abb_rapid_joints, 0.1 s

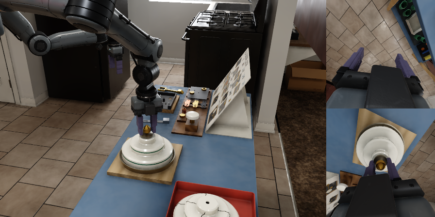R joints 88 55 -121 94 -58 -4 -131, 451 -374 132, 0 0 -100, -98 18 0, 36. L joints 28 1 1 71 5 -99 -7, 589 271 129, 0 0 -100, 0 -100 0, 94. Torso joints 573. Base. Camera 45 -1206 684, 44 78 -45, 87 -49 1
T_ROB_R: MoveAbsJ [87.8,55.4,-120.5,94.5,-58.0,-3.5,-131.3], vmax, fine, tool0;
T_ROB_R: g_MoveTo 35.9;
T_ROB_L: MoveAbsJ [28.3,1.4,0.8,70.6,5.4,-99.0,-6.7], vmax, fine, tool0;
T_ROB_L: g_MoveTo 94.0;
Set_torso [573.0];
Set_base [0.0,0.0,0.0];

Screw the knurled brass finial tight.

T_ROB_R: MoveAbsJ [88.6,55.1,-121.7,94.7,-57.4,-3.2,-141.4], vmax, fine, tool0;
T_ROB_R: g_MoveTo 0.0;
T_ROB_L: MoveAbsJ [28.2,1.4,0.8,70.7,5.4,-99.0,-6.7], vmax, fine, tool0;
